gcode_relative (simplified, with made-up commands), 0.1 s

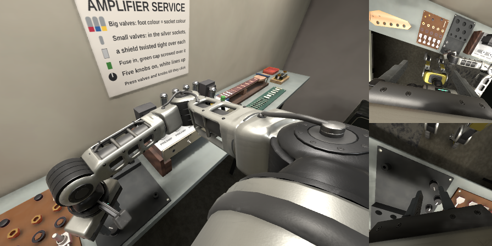R 337 -36 59, 4 -1 -100, -50 86 -3, 40. L 374 155 578, 0 0 -100, 0 -100 0, 110. Base. Head -48 38. Camera 98 -64 497, 53 -59 -61, -74 -67 0

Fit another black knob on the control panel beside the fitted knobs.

T1 G91 G1 X-0.4 Y2.1 Z-4.5 A0.2 B0.6 C0.2 S40.2
